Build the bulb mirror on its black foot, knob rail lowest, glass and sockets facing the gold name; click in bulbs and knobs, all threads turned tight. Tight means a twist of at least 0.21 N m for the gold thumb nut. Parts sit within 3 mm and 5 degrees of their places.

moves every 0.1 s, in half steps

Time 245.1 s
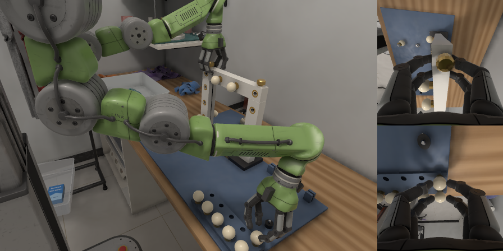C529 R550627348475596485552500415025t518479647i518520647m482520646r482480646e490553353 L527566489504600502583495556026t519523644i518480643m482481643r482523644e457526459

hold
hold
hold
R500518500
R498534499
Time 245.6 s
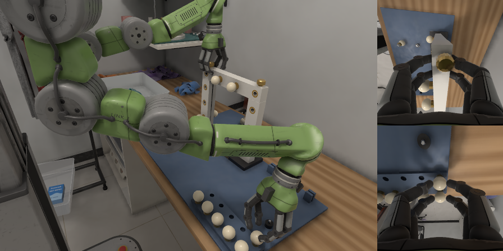C529 R550628348475596484552500415025t518479646i518520647m482520646r482480646e490553353 L527566489504600502583495556026t519523644i518480643m482481643r482523644e457526459

R497534501
R501526503
R502516501
hold
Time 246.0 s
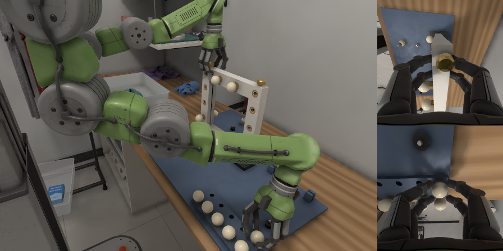C529 R549634348475596485552500415025t518479647i518520647m482520646r482480646e491556353 L527566489504600502583495556026t519523644i518480643m482481643r482523644e457526459

hold
R503500504t500503500i500497500m500498500r500502500
Rt500508500i500495500m500492500r500504500
Rt500505500i500495500m500495500r500504500
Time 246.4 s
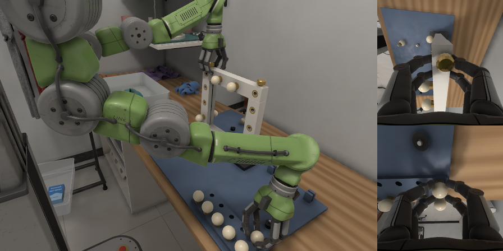C529 R549634348475596485552500415016t518485647i518517647m482516647r482483646e490556353 L527566489504600502583495556026t519523644i518481643m482481643r482523644e457526459

Rt500505500i500495500m500495500r500504500
Rt500504500i500495500m500495500r500504500
Rt500500499i500495500r500504500
Rt500502499i500498499m500499499r500501500
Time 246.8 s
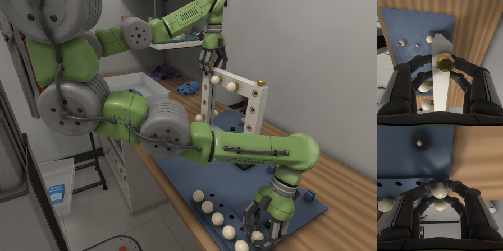C529 R549634348475596485552500415012t518485647i518514647m482513647r482485647e490556353 L527566489504600502583495556026t519523644i518481643m482481643r482523644e457526459

Rt500517492i500477488m500478488r500522489
Rt500529485i500463476m500463476r500537477
Rt500530482i500460472m500463474r500538474
Ri500461473m500468479r500532479
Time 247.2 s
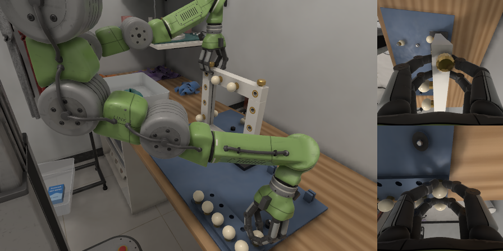C529 R549634348475596485552500415004t521491645i518512645m482504643r482494643e490556353 L527566489504600502583495556026t519523644i518481643m482481643r482523644e457526459

Rt497525485i500463476m500474483r500528482
Rt497523487i500464477m500473482
Rt497522488i500465479m500474483r500527483
Rt497521488i500466480r500526484
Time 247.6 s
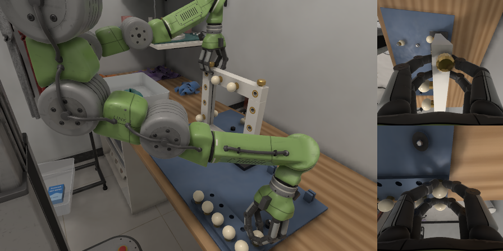C529 R549634348475596485552500415004t521491645i518512646m482504643r482493643e490556353 L527566489504600502583495556026t519523644i518481643m482481643r482523644e457526459

R501498503i500467481m500476485r500525485
R502476501t497520489i500468481
R502452505m500477486r500524486
R496442519502500501500t497519489i500469482
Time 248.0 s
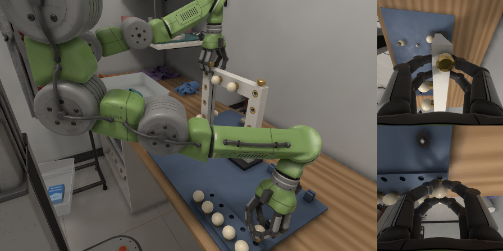C529 R549627348476596485552500415004t521491645i518512646m482504643r482493643e489554353 L527566489504600503583495556026t519523644i518481643m482481643r482523644e457526459

R488444537t497522488i500466479m500474483r500527483
R478460572t497524485i500463475m500471479r500530480
R466476605t497527483i500460472m500468476r500533477
R463484619t497526484m500468477
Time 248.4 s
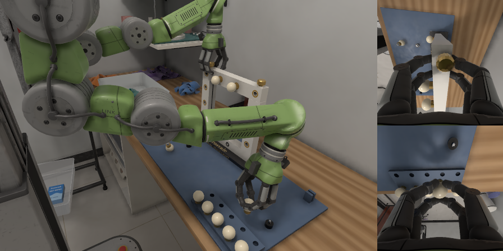C529 R543619365476596485552500415003t521492644i518512646m482504643r482494643e485551357 L527566489504600502583495556026t519523644i518481643m482481643r482523644e457526459

R462486621500500500500r500532478
R460486620504500493500i500461474m500469478
R461486618511500485500t497524485m500470478r500531479
R459486617518500476500
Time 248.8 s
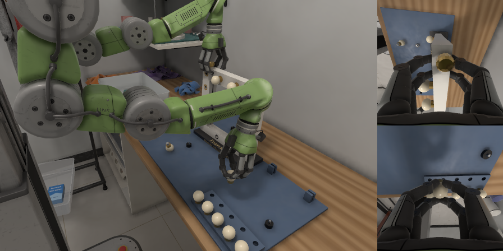C529 R535615391484598489553499415003t521492644i518512646m482504643r482494643e478552363 L527566489504600502583495556026t519523644i518481643m482481643r482523644e457526459

R457486618526500466500t497523486i500462475m500471480r500530480
R455486617531498458500
R458488616533498454500
R457488618534500452500
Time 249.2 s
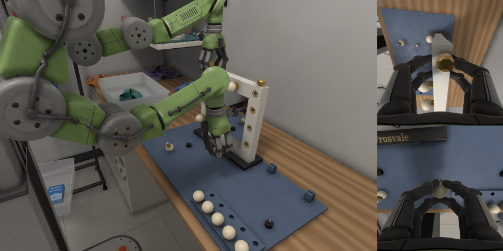C529 R526612416516598510554500416003t521492644i518512646m482504643r482494643e462561360 L527566489504600502583495556026t519523644i518481643m482481643r482523644e457526459

R457488618534500452500
R459488617534498452500
R458488619535498451500i500463476r500529481
R458490619535498451500
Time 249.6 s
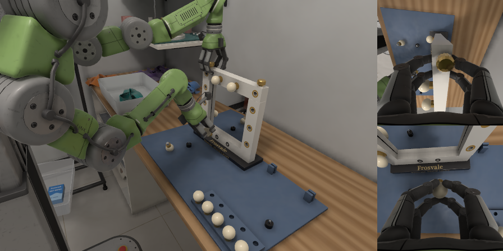C529 R517608441549582531554500416003t521492644i518512646m482504643r482494643e453567354 L527566489504600502583495556026t519523644i518481643m482481643r482523644e457526459

R458490619535498451500
R460490620535496451500
R458490619534496452500
R458492619534496452500
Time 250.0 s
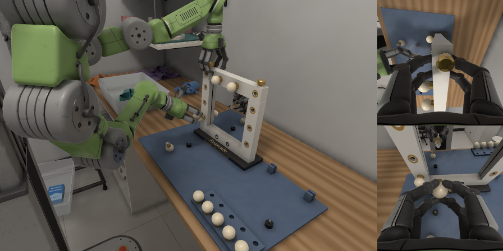C529 R509605466573550548555500416003t521492644i518512646m482504643r482494643e453573359 L527566489504600502583495556026t519523644i518481643m482481643r482523644e457526459

R465492611530496455500
R488494587521496471500
R512498557511496485500
R517502528
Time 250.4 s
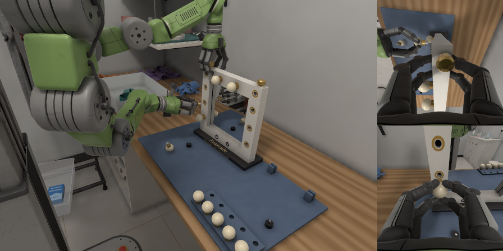C529 R507603482579529554556499417003t521492644i518512646m482504643r482494643e453574372 L527566489504600502583495556026t519523644i518481643m482481643r482523644e457526459

hold
R506502501
hold
hold
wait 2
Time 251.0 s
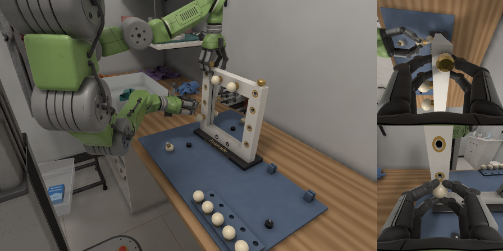C529 R508603483579529554557500418003t521492644i518512646m482504643r482494643e453574373 L527566489504600502583495556026t519523644i518481643m482481643r482523644e457526459

hold
R502504501
hold
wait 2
R515504511499508502500
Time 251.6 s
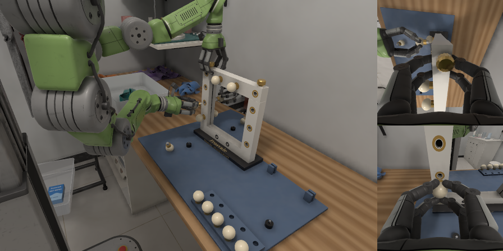C529 R507603483579529554557500418003t521492644i518512646m482504643r482494643e453574373 L527566489504600502583495556026t519523644i518481643m482481643r482523644e457526459

R528504520497514505500
R528502523
R522504517499504502500
hold
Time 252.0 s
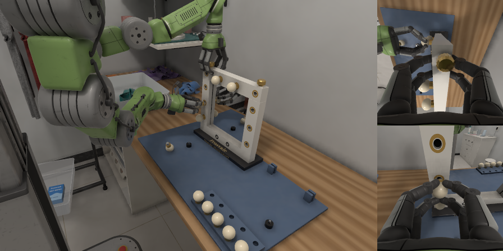C529 R512604486582531549551500414003t521493644i518512646m482504643r482494643e454572380 L527566489504600502583495556026t519523644i518481643m482481643r482523645e457526459

R510500506
Rt497524486i500461475m500470479r500531480
hold
hold
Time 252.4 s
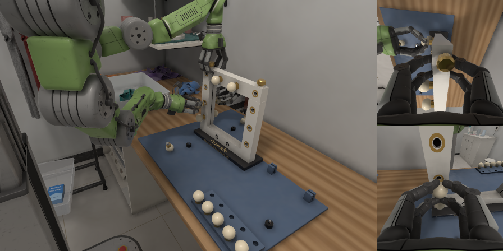C529 R512604486582531548551500414002t521493644i518512646m482504643r482494643e454572380 L527566489504600503583495556026t519523644i518481643m482481643r482523645e457526459

hold
Rt497521487i500463476m500472480r500529481
R507500504i500464477m500473481r500528482
R506500506t497520488i500464478m500473482r500527483
R504500505
R503498504
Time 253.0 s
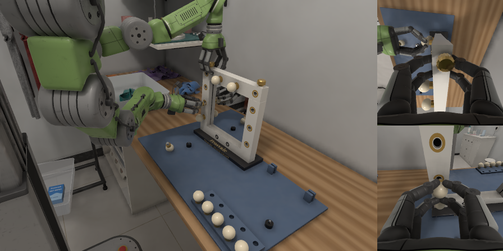C529 R512604486582531548551500414003t521493644i518512646m482504643r482494643e454572380 L527566489504600502583495556026t519523644i518481643m482481643r482523644e457526459

R505498503
R504498500
R504500497
hold
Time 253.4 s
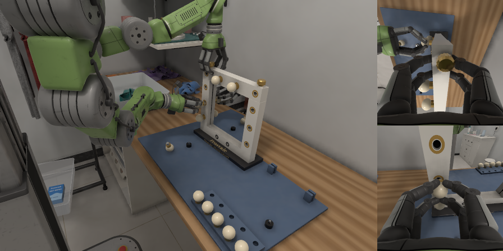C529 R512604485582531548551500414003t521493644i518512646m482504643r482494643e454572380 L527566489504600502583495556026t519523644i518481643m482481643r482523644e457526459

R502506501
R500508500
R503506502
hold
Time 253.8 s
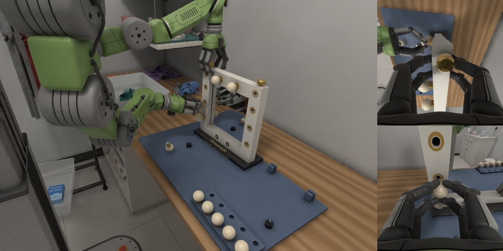C529 R512604485582531548551500414003t521493644i518512646m482504643r482494643e454572380 L527566489504600502583495556026t519523644i518481643m482481643r482523644e457526459

R507502504
R508500507
hold
R507500504
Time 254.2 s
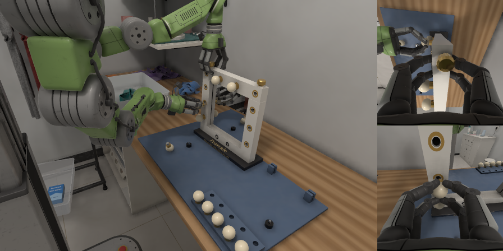C529 R512604485582531548551500414003t521493644i518512646m482504643r482494643e454572380 L527566489504600503583495556026t519523644i518481643m482481643r482523645e457526459

R504500505
R502500505
hold
R500500504
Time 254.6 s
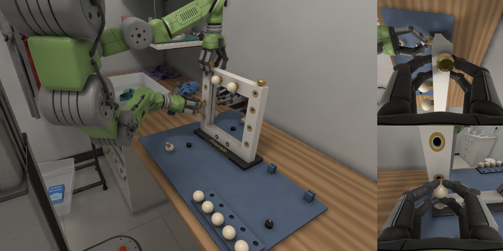C529 R512604486582531548551500414003t521493644i518512646m482504643r482494643e454572380 L527566489504600502583495556026t519523644i518481643m482481643r482523644e457526459

hold
R504502505
R507502504
R509502505
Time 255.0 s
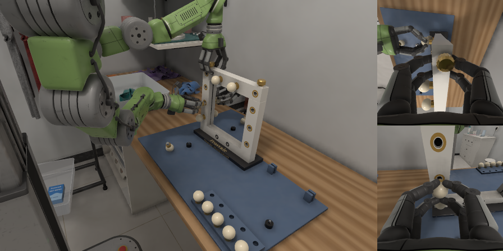C529 R512604486582531548551500414003t521493644i518512646m482504643r482494643e454572381 L527566489504600503583495556026t519523644i518481643m482481643r482523645e457526459

hold
R505500503
hold
R505500503
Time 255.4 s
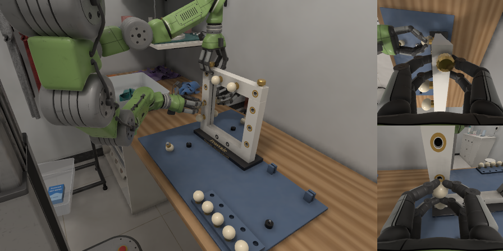C529 R512604486582531548551500414003t521493644i518512646m482504643r482494643e454572381 L527566489504600502583495556026t519523644i518481643m482481643r482523644e457526459

R503498499
R503496499
R506500501
R507502504
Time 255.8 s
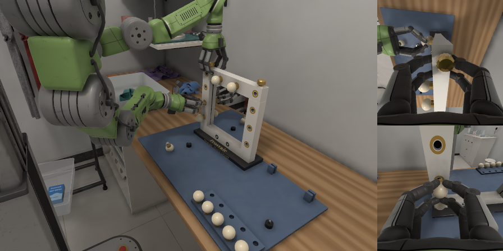C529 R512603486582531549551500414003t521493644i518512646m482504643r482494643e454572380 L527566489504600502583495556026t519523644i518481643m482481643r482523644e457526459

R507502504
R507502504
R508502502
R508504502
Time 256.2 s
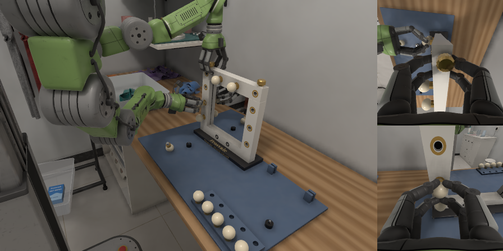C529 R513603487582531549551500414003t521493644i518512646m482504643r482494643e454572381 L527566489504600502583495556026t519523644i518481643m482481643r482523644e457526459

R507504504
R507502504500500500500
R508502502501500498500
R510502503
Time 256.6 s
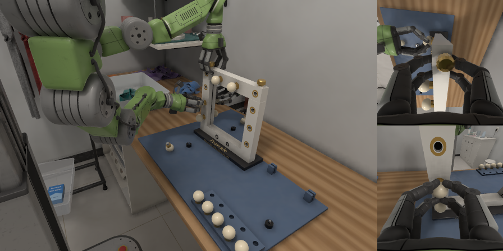C529 R513603487582530549551500414003t521493644i518512646m482504643r482494643e454572381 L527566489504600502583495556026t519523644i518481643m482481643r482523644e457526459

R510502506501500498500i500465478m500474482
R512502507
R513500510503500499500
R513500510504498497500
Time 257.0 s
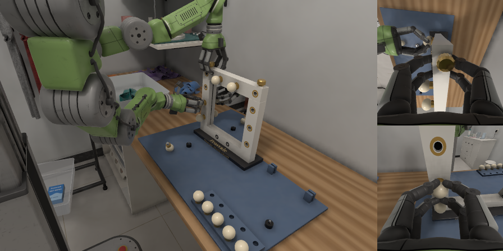C529 R514603487582528550552500414003t521493644i518512646m482504643r482494643e455572381 L527566489505600503583495556026t519523644i518481643m482481643r482523645e458526459

hold
R514500508501500498500i500464477m500473481r500528482
R512498507
hold
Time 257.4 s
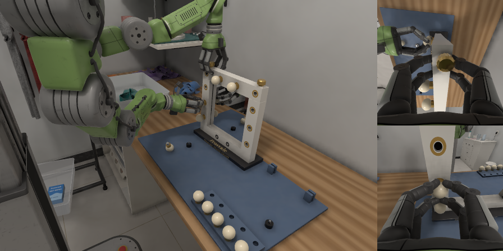C529 R514603487582527550552500415002t521493644i518512646m482504643r482494643e454572381 L527566489505600503583495556026t519523644i518481643m482481643r482523645e458526459

R503502502500500500500t497521487i500463477m500472481 L505504503500500500500
hold
hold
hold
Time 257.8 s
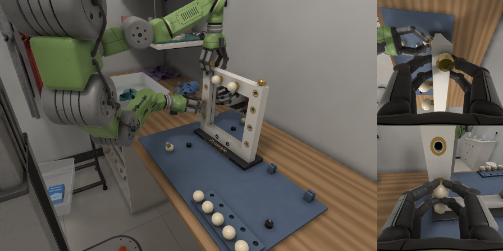C529 R514603487582527550552500415002t521493644i518512646m482504643r482494643e454572381 L528565490504600502583496556026t519523644i518480643m482481643r482523645e458526460

hold
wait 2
R502502501 L502510501
R501502498 L502516501
L502522501
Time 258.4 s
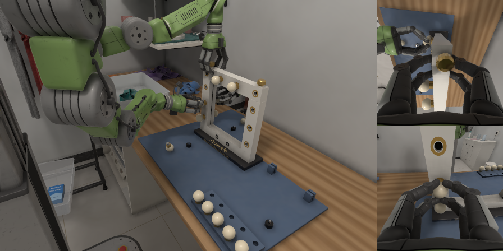C529 R513603487582527550552500415002t521493644i518512646m482504643r482494643e454572381 L527566489505600502583495556026t519523644i518480643m482480643r482523645e457526459

L503526502
R502504501t497521488i500464478m500473482r500528483 L503526502
hold
hold
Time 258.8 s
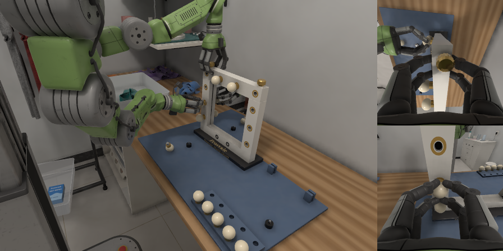C529 R513604487582527550552500415003t521493644i518512646m482504643r482494643e454572381 L527566489505600502583495556026t519523644i518480643m482481643r482523645e458527459

R510502506t497520489i500465479m500474483r500527484
R517500510
R519500511t497519489i500466480m500475484r500525485
R524500514
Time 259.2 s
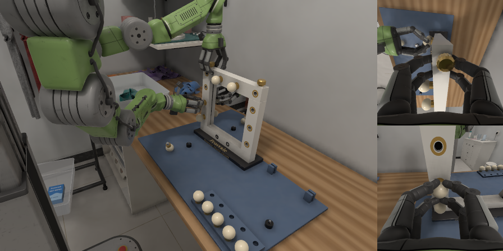C529 R514604487582527550552500415003t521493644i518512646m482504643r482494643e455572381 L527566489505600503583494556026t519523644i518481643m482481643r482523645e458527460

R526500515t497518490i500467481m500476485
R523500513t497519489i500467480m500476484
R512500507i500466480m500475484
R502500501r500526485
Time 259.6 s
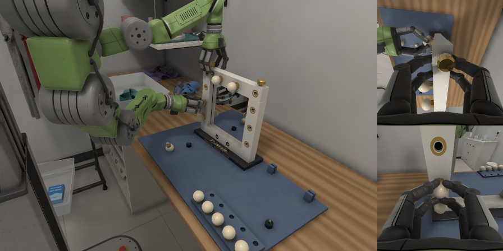C529 R514603487582527550552500415002t521493644i518512646m482504643r482494643e455572381 L527566490505600503583494556026t519523645i518481643m482481643r482523645e458527460

R500500500
hold
hold
hold
Rt497518489i500467480m500476484r500525485
R503500499
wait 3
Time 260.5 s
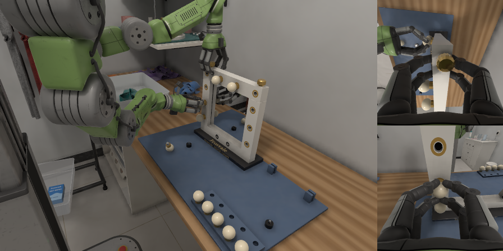C529 R514603487582527550552500415003t521493644i518512646m482504643r482494643e454572381 L528566490505600503583494556026t519523645i518481643m482481643r482523645e458527459

R510500506
R517500510
R523500513
R528500516t497520488i500465478m500474482r500527483
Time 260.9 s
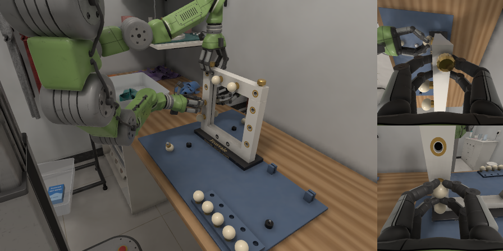C529 R514603488582527550552500415002t521493644i518512645m482504643r482494643e455572381 L527566490505600503583494556026t519524645i518481643m482481643r482524645e458527460

Rt497522487i500462476m500471480r500530481
R526500515t497525484i500459471m500468476r500533477
Rt497526483i500458469m500466474r500535475
Ri500458470m500467475
Rm500466474
Ri500457469r500535475
R523500513
R517500510
